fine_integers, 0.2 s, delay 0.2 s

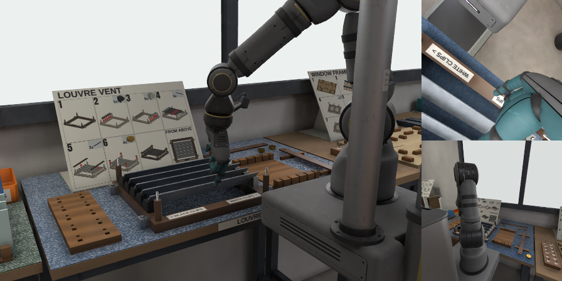R 305 234 116, 69 -5 -72, -70 18 -69, 57, tips 12 -8 104, 13 88 104, 5 36 63. Base. Camera -467 687 421, 83 -49 -26, -51 -86 -1
30476,23351,11605,-15833,19268,-6902,5736,1243,-808,10384,1270,8759,10422,509,3615,6301,0,0,0

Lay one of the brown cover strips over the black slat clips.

31463,19898,11797,-13349,22567,-5819,2786,1305,1254,9109,1277,6751,9174,508,3612,6287,-1,-7,0
